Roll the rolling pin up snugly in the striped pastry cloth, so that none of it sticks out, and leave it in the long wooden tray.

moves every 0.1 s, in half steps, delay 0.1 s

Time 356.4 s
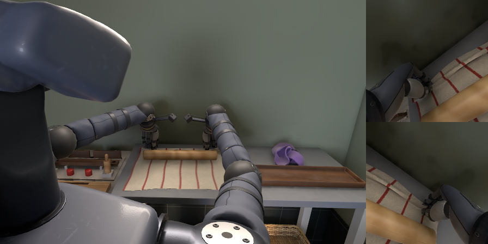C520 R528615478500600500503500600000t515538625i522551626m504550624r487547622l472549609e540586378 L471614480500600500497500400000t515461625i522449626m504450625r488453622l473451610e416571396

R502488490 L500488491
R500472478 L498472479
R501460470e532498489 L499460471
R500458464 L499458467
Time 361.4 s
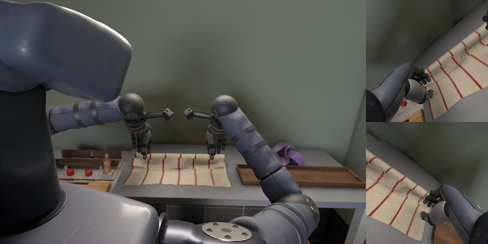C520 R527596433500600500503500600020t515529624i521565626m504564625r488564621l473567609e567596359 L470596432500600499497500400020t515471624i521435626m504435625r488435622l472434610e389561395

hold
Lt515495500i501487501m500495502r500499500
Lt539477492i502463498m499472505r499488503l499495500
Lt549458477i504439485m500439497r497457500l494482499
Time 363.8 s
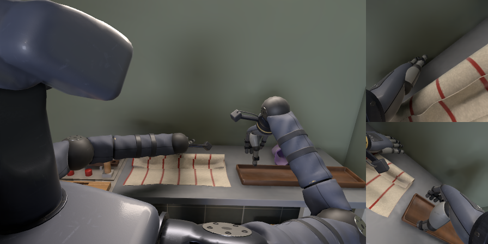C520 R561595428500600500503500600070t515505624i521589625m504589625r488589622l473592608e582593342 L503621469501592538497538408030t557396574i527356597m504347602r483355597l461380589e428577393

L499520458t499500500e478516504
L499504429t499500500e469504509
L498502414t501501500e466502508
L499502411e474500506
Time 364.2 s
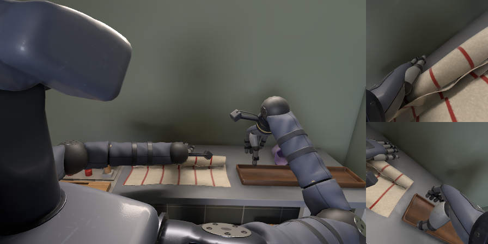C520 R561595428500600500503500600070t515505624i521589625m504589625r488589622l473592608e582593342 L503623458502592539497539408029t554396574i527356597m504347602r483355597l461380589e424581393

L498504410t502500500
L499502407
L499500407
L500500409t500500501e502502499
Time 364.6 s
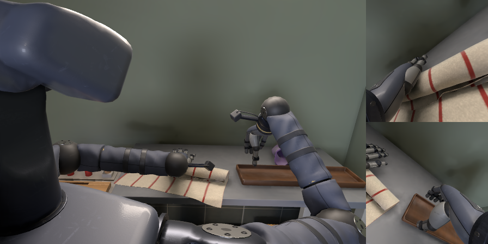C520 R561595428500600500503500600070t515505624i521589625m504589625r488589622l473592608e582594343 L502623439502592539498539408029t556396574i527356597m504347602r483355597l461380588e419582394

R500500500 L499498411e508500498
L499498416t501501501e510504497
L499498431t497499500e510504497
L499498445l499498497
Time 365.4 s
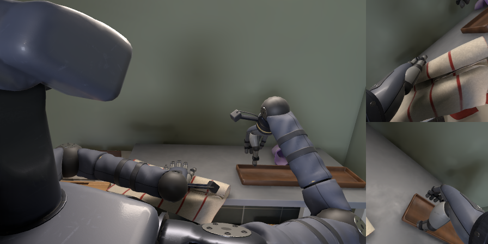C520 R561595428500600500503500600070t515505624i521589625m504589625r488589622l473592608e582593342 L501621412501592539497539408029t556396574i527356597m504347602r483355597l460379587e422583394

L501472555t501500500l500500499e487476506
L501494589l500500499e485486505
L500508605l499497496e484496504
L499508606t498499500l499497496e490494503
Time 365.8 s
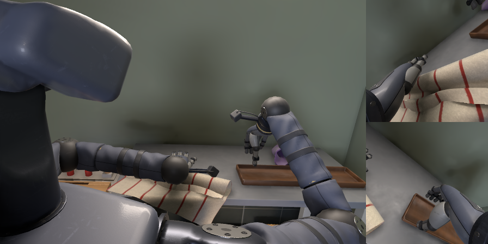C520 R561595428500600500503500600070t515505624i521589625m504589625r488589622l473592608e582594342 L502617426501592539497539408030t557396574i527356597m504347602r483355597l461381590e420580394

L500506589t499500500
L500504567
L500502536
L500500513
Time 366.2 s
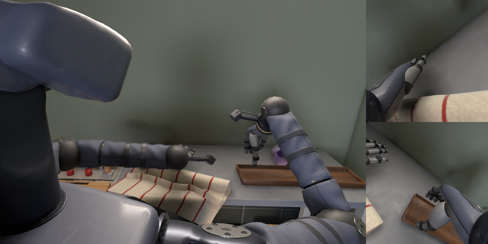C520 R561595428500600500503500600070t515505624i521589625m504589625r488589622l473592608e582593342 L502618443501592538497538408029t555396574i527356597m504347602r483355597l460380589e420579395

hold
hold
L499500485500510500500
L499500467500518500500
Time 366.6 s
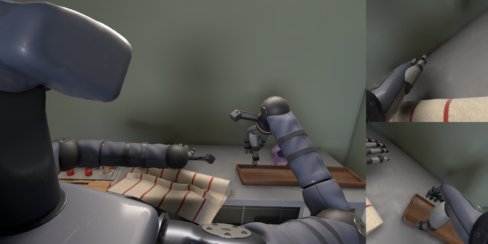C520 R561595428500600500503500600070t515505624i521589625m504589625r488589622l473592608e582593342 L502618443501592539496539408030t556396574i527356597m504347602r483355597l460380589e420579395

L498500452500526500500
L499500445500532500500e456494506
L498500443500534500500e453492505
L498500445500532500500e457494503
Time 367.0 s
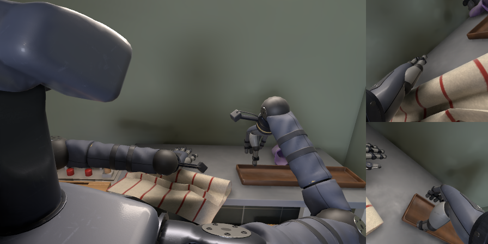C520 R561595428500600500503500600070t515505624i521589625m504589625r488589622l473592608e582593342 L502618434508592538480539410030t556396574i527356597m504347602r483355597l460380589e412579396

L499506458500524500500
L500514473497516499500
L500524487497508499500
L498528496500502500500
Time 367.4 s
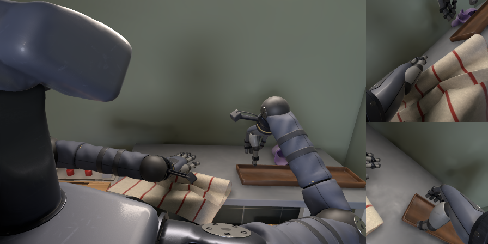C520 R561595428500600500503500600070t515505624i521589625m504589625r488589622l473592608e582593342 L502619425515592536464539415030t556396574i527356597m504347602r483355597l460380589e405579396

L499520498
L500506500
hold
hold
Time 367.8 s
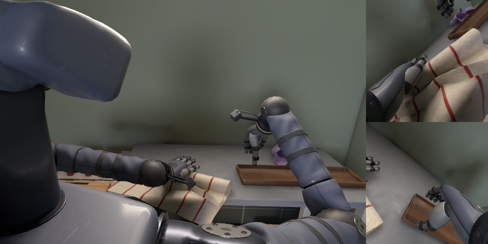C520 R561595428500600500503500600070t515505624i521589625m504589625r488589622l473592608e582593342 L502623424516592536463539416029t555396574i527356597m504347602r483355597l460380588e404582396

L504506512
L509508522t500500501
L515508535
L518508545l500498497
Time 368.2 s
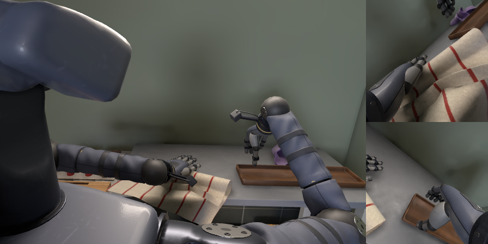C520 R561595428500600500503500600070t515505624i521589625m504589625r488589622l473592608e582593342 L504623427516592536463539416029t556396574i527356597m504347602r483355597l460380588e405582396

L518508549e518494500
L518510549t500501501
L518510549t501501501
L519512548t500500501
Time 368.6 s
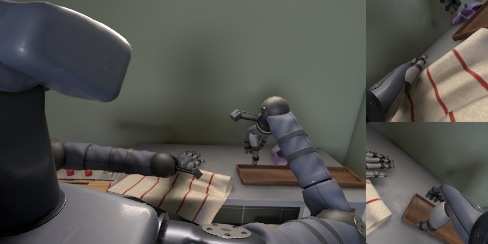C520 R561595428500600500503500600070t515505624i521589625m504589625r488589622l473592608e582594342 L508623437516592536463539416029t555396575i527356597m504347602r483355597l461380589e409581396

L519512548
L518510549t500500499
L517510547t499499500e530498497
L514508542
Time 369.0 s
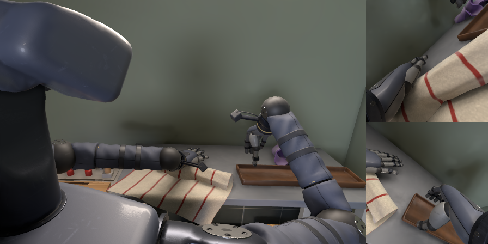C520 R561595428500600500503500600070t515505624i521589625m504589625r488589622l473592608e582593342 L512624447516592535463538415030t557397575i527356597m504347602r483355597l461380589e415582395

L509506527t498499500
Lt501500500
Lt500500499
hold
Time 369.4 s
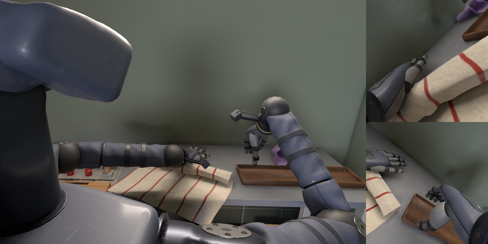C520 R561595428500600500503500600070t515505624i521589625m504589625r488589622l473592608e582594342 L514624451515592535463538415030t557397575i527356597m504347602r483355597l461380589e419581395

Lt499500500
Lt498499500
Lt500499500
Lt499500500
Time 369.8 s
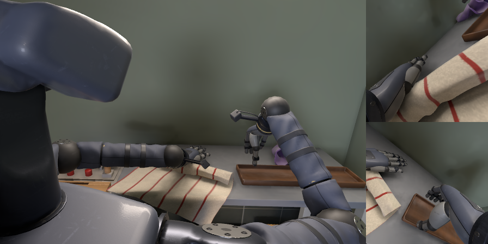C520 R561595428500600500503500600070t515505624i521589625m504589625r488589622l473592608e582593342 L514624451516592535463539416029t555396574i527356597m504347602r483355597l461380588e419581395

Lt501501500
Lt499500500
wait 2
L496502493507500496500t497500500
L492500484515502495500t501501500
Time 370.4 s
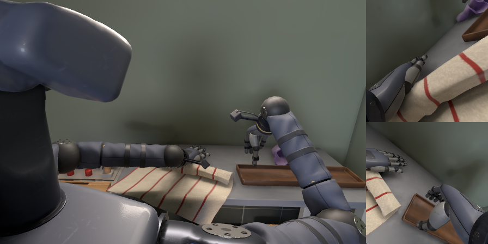C520 R561595428500600500503500600070t515505624i521589625m504589625r488589622l473592608e582593342 L514624451516592535463539416030t556396574i527356597m504347602r483355597l461379588e419581395

L488500477517502494500t501501500
L488502472515500495500t503502500
L487506469511500495500t502501500
L485508465507500496500
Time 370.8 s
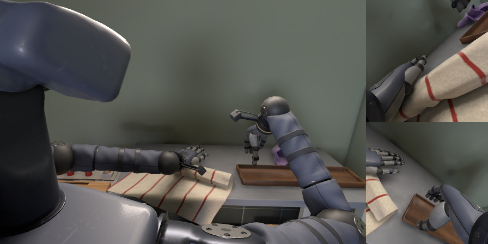C520 R561595428500600500503500600070t515505624i521589625m504589625r488589622l473592608e582593342 L512622447520588544464548420030t555397574i527356597m504347602r483355597l461379588e414583395

L485510465506498499500t504501500e482508500
L485512470506498499500t501500500e487506500
L490512480504500500500t499499500
hold
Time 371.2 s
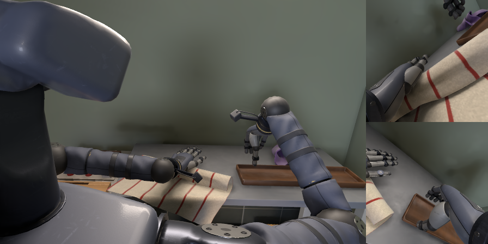C520 R561595428500600500503500600070t515505624i521589625m504589625r488589622l473592608e582593342 L510622441522586547466552422031t558398574i527356597m504347602r483355597l461379588e409584396

hold
Lt499499501
Lt499499501
Lt500500501
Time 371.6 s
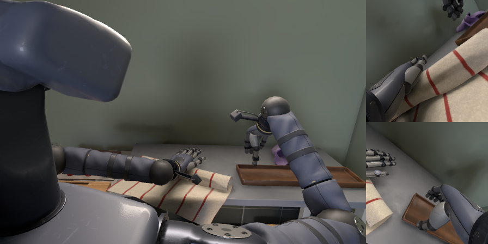C520 R561595427500600500503500600070t515505624i521589625m504589625r488589622l473592608e582593342 L509622439522585547466552422030t557396574i527356597m504347602r483355597l461379588e409584396

Lt498500501
Lt499500500
hold
Lt501500500
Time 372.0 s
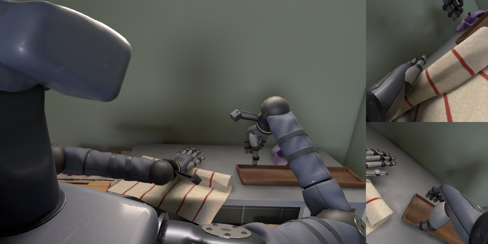C520 R561595427500600500503500600070t515505624i521589625m504589625r488589622l473592608e582593342 L509622439522585547466552422029t555396574i527356597m504347602r483355597l461379588e409584396

Lt499500500
L497512499t499500500
L492512488
L488512475t500500501
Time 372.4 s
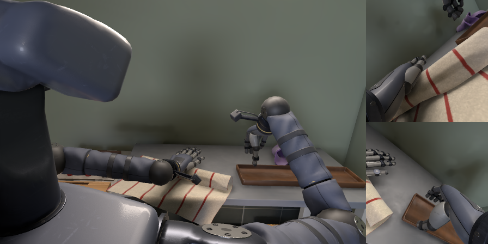C520 R561595428500600500503500600070t515505624i521589625m504589625r488589622l473592608e582593342 L509622438522585547466552422029t554396574i527356597m504347602r483355597l461379588e409584396

L484514468t502500501
L484514468t500500501
L482514469t501500500l500500499e488506499
L482514469t502501500e487502500
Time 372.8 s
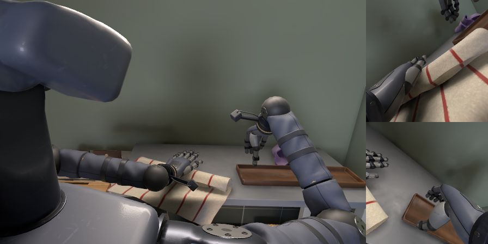C520 R561595427500600500503500600070t515505624i521589625m504589625r488589622l473592608e582593342 L506622431522585548466553422029t555396575i527356597m504347602r483355597l461379587e406586395

L480512470
L484510472t501500500l499497496
L491510482t499500501
hold
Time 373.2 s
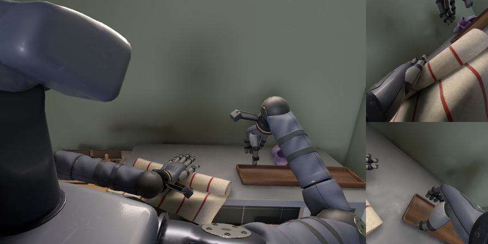C520 R561595428500600500503500600070t515505624i521589625m504589625r488589622l473592608e582593342 L503623425523585548466553422029t557396573i527356597m504347602r483355597l461380589e403586395

hold
hold
Lt499501502
Lt500501502
Lt499501502
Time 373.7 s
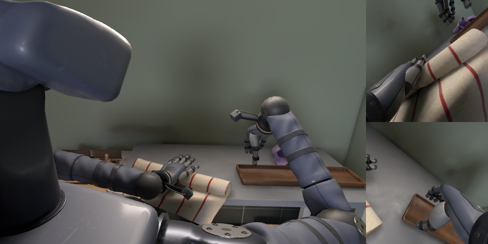C520 R561595428500600500503500600070t515505624i521589625m504589625r488589622l473592608e582593342 L502623424522585548466553423029t556396574i527356597m504347602r483355597l460379588e403586395

hold
Lt499501502
hold
hold
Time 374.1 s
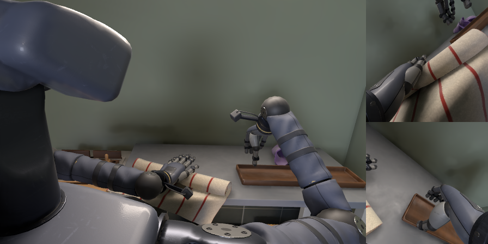C520 R561595428500600500503500600070t515505624i521589625m504589625r488589622l473592608e582593342 L502622424523585548466553423029t555396574i527356597m504347602r483355597l460379588e403586395

Lt500501502
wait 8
Lt499501502
hold
hold
L492508488
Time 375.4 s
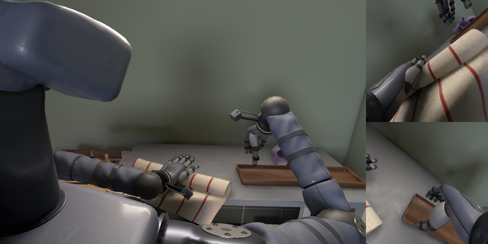C520 R561595428500600500503500600070t515505624i521589625m504589625r488589622l473592608e582593342 L502622424523585548466553423029t555396574i527356597m504347602r483355597l460379588e403586395

L488508477
L486504476t501501502
L488496481
L493482490e497482504
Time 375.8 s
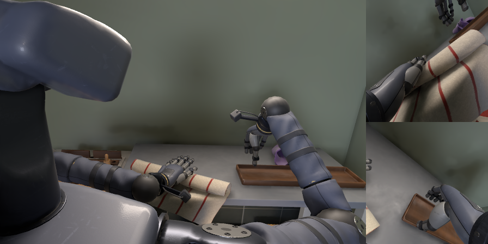C520 R561595428500600500503500600070t515505624i521589625m504589625r488589622l473592608e582593342 L501622420523585548466553422029t555396575i527356597m504347602r483355597l460379588e402587395

L496466497
L487444502501498502500t500499499
R496500500 L470434506500494500500t500499498
R474498497500504500500 L440452514498488501500t501499498e458468501
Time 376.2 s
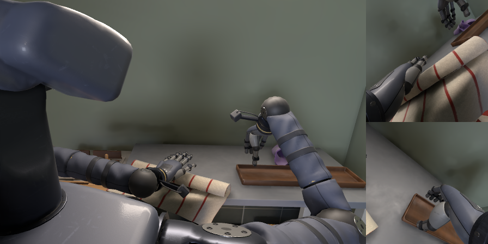C520 R561595428500600500503500600070t515505624i521589625m504589625r488589622l473592608e582593342 L499615419521585548466553422030t556397576i527356597m504347602r483355597l460379588e401583396

R448498494500508500500 L414478520496482502500t498499499e440480496
R423498493500510500500 L402494524496478500500t499500500e433494491
R409498492500512500500 L402498522496478500500e431496487
R403498490499514498500 L402500522496478502500e434496484
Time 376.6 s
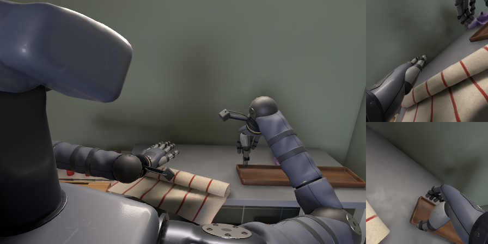C520 R551595427500600500508500600070t515505624i521589625m504589625r488589622l473592608e579595346 L482609424515586549475551418029t555396574i527356597m504347602r483355597l460379588e389579395

R403498490500514500500 L402500524496478502500e430492481
R403496490500512500500e469482542 L404500523496478502500
R403498490498512501500e480460537 L406500522496480502500
R405498489500514500500e477444540 L421500517496484502500
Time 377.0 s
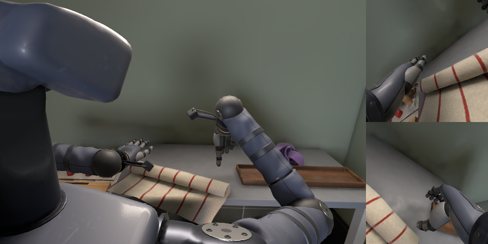C520 R530594425500600500518500598070t515505624i521589625m504589625r488589622l473592608e572594355 L461609429507587548489549413030t555396574i527356597m504347602r483355597l460379588e374577392

R403498488500514500500e473446540 L439500512496488502500
R403500490500512500500e465444542 L468500507498492501500
R411502491498512501500e460440542 L490500503
R432514493498510501500e468454529
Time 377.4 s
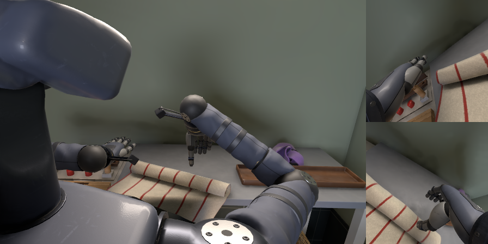C520 R509594423501600500528499596070t515505624i521589625m504589625r488589622l473592608e566582364 L448609432502588547497547412030t555396574i527356597m504347602r483355597l460379588e365576388

R458522496501506502500e481476516
R480516496501502502500e493490504
L502502499
R498498501
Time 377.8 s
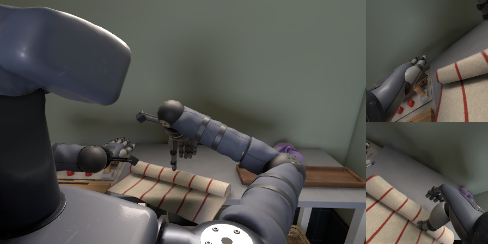C520 R499598422501600500533500594070t515505624i521589625m504589625r488589622l473592608e561576369 L447609432501589547497547412030t555396575i527356597m504347602r483355597l460379588e365577388

hold
hold
hold
R497522495e507496496
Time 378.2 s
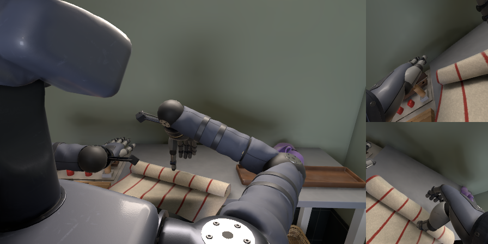C520 R498598423500600500533500595070t515505624i521589625m504589625r488589622l473592608e561575369 L448609432502588547497547412030t555396575i527356597m504347602r483355597l460379587e365576388

R493548490e510502493 Ll500500499
R495558494e507514492
R497556499e504524494 Ll500500499
R499548498e506522495 Ll500497496
